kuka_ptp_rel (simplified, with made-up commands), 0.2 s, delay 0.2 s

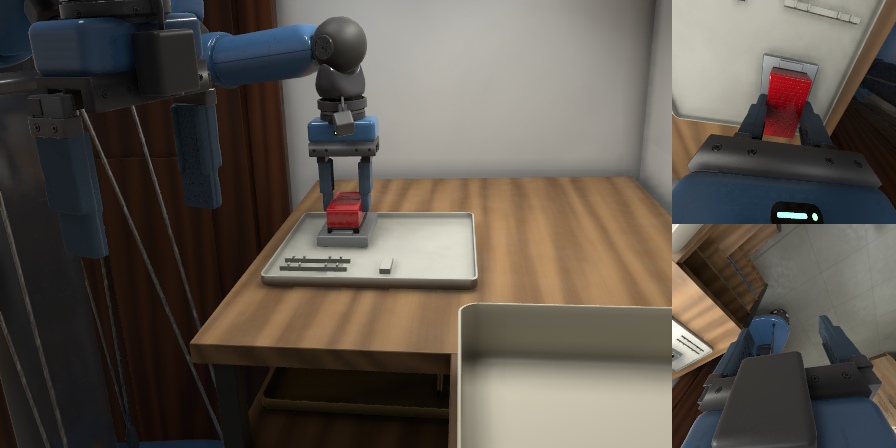R joints 13 24 91 0 -115 -13, 551 -321 209, 0 0 -100, 0 -100 0, 94. L joints -6 -4 100 0 -96 116, 409 182 57, -1 0 -100, -94 -34 1, 45. Torso joints 805. Base. Camera 873 -609 331, -50 81 -32, 86 51 -6

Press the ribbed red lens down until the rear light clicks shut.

R: PTP_REL {A1 -0.03, A2 0.09, A3 -0.20, A4 -0.02, A5 0.07, A6 0.03}
L: PTP_REL {A1 0.04, A2 0.09, A3 -0.67, A4 0.01, A5 0.54, A6 -0.04}
L: GRIP(33.0)
